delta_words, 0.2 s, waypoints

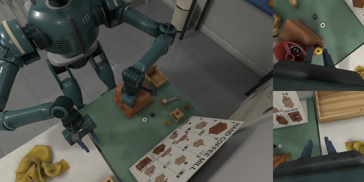R -148 706 139, 37 83 -42, -75 0 -66, 40. L 11 706 331, 0 100 0, -43 0 -90, 31. Base. Camera 849, 4 87 48, 100 -4 0

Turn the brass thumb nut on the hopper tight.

R right 0 L ccw 29 B500500500
